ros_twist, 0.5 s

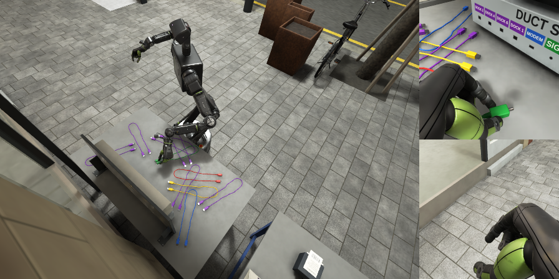R 395 -449 185, 40 46 -79, 75 -67 -1, 18, tips 15 23 125, 15 69 125, 6 44 74, -10 40 66, -21 39 60. L 388 603 62, 58 10 -81, 16 -99 -1, 4, tips 16 -32 124, 16 -58 125, 7 -45 63, -10 -42 56, -22 -42 51. Base. Camera 359 1301 1310, -25 -51 -82, -94 33 8

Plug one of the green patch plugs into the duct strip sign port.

right_twist: {linear: {x: -0.001, y: 0.000, z: 0.001}, angular: {x: 0.00, y: 0.00, z: 0.00}}
right_gripper: {position: 0.018}
right_thumb: {thumb_x: 0.000, thumb_y: 0.000, thumb_z: 0.000}
right_index: {index_x: 0.000, index_y: 0.000, index_z: 0.000}
right_middle: {middle_x: 0.000, middle_y: 0.000, middle_z: 0.000}
right_ring: {ring_x: 0.000, ring_y: 0.000, ring_z: 0.000}
right_little: {little_x: 0.000, little_y: 0.000, little_z: 0.000}
left_twist: {linear: {x: 0.070, y: 0.061, z: 0.028}, angular: {x: -0.02, y: 0.01, z: 0.33}}
left_gripper: {position: 0.000}
left_thumb: {thumb_x: 0.002, thumb_y: -0.003, thumb_z: -0.001}
left_index: {index_x: 0.001, index_y: 0.003, index_z: -0.002}
left_middle: {middle_x: 0.000, middle_y: 0.000, middle_z: 0.000}
left_ring: {ring_x: 0.001, ring_y: -0.002, ring_z: 0.000}
left_little: {little_x: 0.000, little_y: 0.000, little_z: 0.000}
cmd_vel: {linear: {x: 0.000, y: 0.000}, angular: {z: 0.000}}
